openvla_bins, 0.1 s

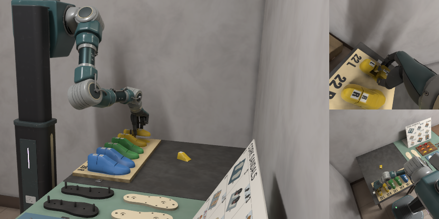R -135 107 1610, 1 98 19, 23 -19 95, 41, tips 15 17 125, 23 72 125, 6 74 125, -10 42 56, -22 41 52. Base. Camera 511, 4 -98 -21

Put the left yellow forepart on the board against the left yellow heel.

128 130 129 128 128 128 69 128 128 128 128 128 128 128 128 128 128 128 128 128 128 128 128 128 128
